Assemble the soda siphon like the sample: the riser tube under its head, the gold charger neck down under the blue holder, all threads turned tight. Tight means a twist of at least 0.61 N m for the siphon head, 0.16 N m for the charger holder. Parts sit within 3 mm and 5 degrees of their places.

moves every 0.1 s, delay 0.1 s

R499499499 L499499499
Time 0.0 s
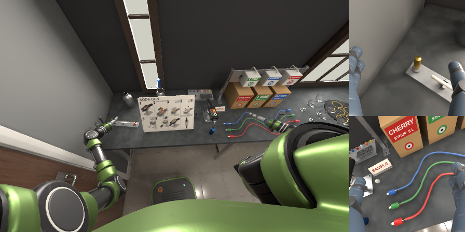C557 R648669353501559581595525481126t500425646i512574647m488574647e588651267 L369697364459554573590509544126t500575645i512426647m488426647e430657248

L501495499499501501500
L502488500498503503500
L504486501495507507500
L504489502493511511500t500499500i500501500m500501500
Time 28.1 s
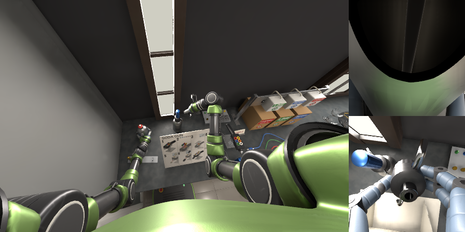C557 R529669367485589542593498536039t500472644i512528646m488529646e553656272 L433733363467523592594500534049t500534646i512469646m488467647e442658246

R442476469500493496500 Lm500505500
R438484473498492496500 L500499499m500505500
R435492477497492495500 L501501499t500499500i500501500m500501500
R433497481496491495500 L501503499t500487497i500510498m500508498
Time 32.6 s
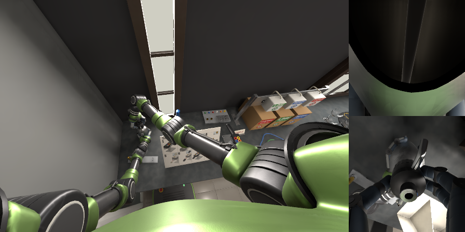C557 R435697355502600501566498575039t500472644i512528646m488529646e503622305 L433733364467522592594499533037t500529644i512477644m488474645e442658247

R502500499499541502500t500517496i500485496m500483495
R502500498500551501500t500516496i500486496m500485495
R501500498500555501500t500516496i500487497m500486496 Li500515497m500525492
R501500498500556501500t500515496i500488497
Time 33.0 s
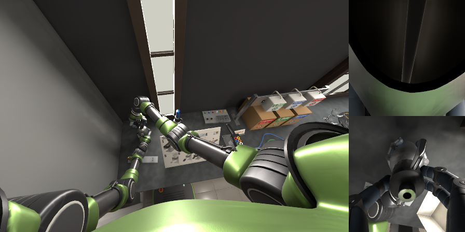C557 R436697355500600500589500545040t500471645i512527646m488528646e509632299 L433733363468522592594499533037t500529644i512477644m488474645e442658247

R501500498500553501500t500511498i500491498m500490498
R500499498500539501500t500504499i500497499m500496499
R500497498t500499500i500501500m500501500
Rt500498500i500502500m500502500
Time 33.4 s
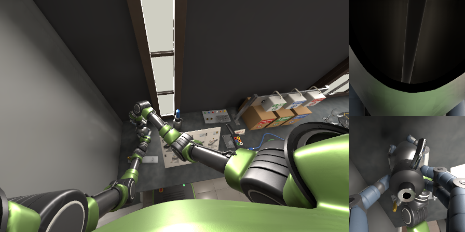C557 R436697355500600500599500488041t500470645i512528646m488528646e513640291 L433733364468522592594499533037t500529644i512477644m488474645e442658247

Rt500497500i500503500m500503500
Rt500496500i500504500m500504500
Rt500488500i500513500m500512500
Rt500481500i500521500m500520500
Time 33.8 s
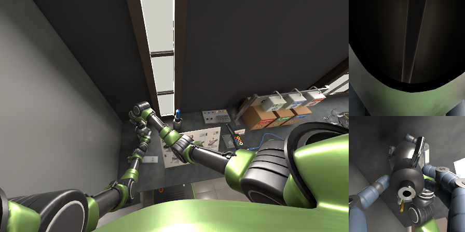C557 R435696355499600500598501481047t500467645i512531646m488532646e514640290 L433733364468522592594499533037t500529644i512477644m488474645e442658247

Rt500475500i500526500m500526500
Rt500476500i500525500m500523500
Rm500517500
Rt500491500
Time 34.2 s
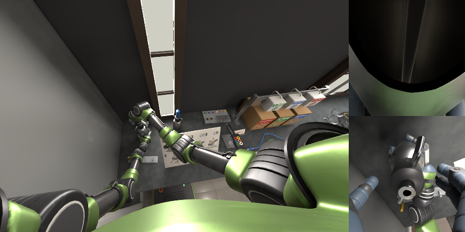C557 R435696355499600500598501481097t500442646i512557647m488556647e514640290 L433733364468522592594499533037t500529644i512477644m488474645e442658247

R502499501
R509498505
R518498511
R529498521
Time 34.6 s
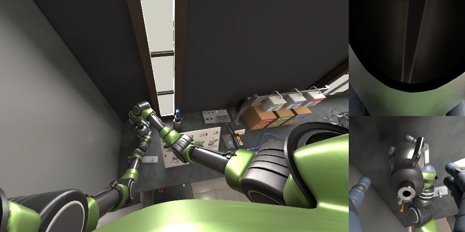C557 R436696356499600500598501481115t500433646i512565646m488565647e514640290 L433733364468522592594499533037t500529644i512477644m488474645e442658247

R539499527
R548499525
R554499514
R554500495
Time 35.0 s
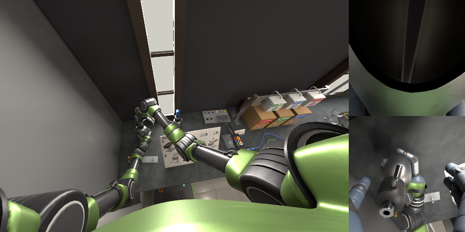C557 R447696363499600500598501481115t500433646i512565646m488565647e519642292 L433733364468522592594499533037t500529644i512477644m488474645e442658247

R550500476
R536500458
R521500447t500503500
R499500444
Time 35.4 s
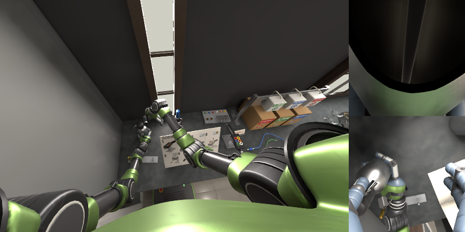C557 R463696358499600500598501481118t500431645i512565646m488565647e529649284 L433733363468522592594500533037t500529644i512477644m488474645e442658247

R481500448t500504501
R462500460t500503501
R451501474
R445500495
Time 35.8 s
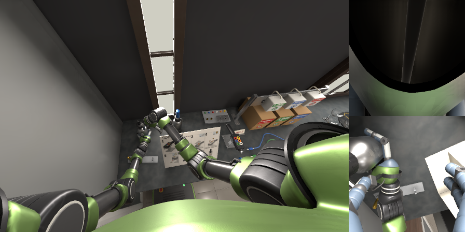C557 R459696342500600500598501481113t500435646i512565646m488565647e532654274 L433733364468522592594499533037t500529644i512477644m488474645e442658248

R447500514
R457499534t500497499
R471499547
R492499554t500495499
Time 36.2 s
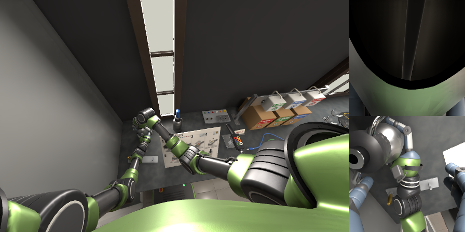C557 R443696344500600500598500481111t500437646i512565646m488565647e521648281 L433733364468522592594499533037t500529644i512477644m488474645e442658248

R512499554t500495499
R532499545t500495499
R546499533t500496499
R555499513
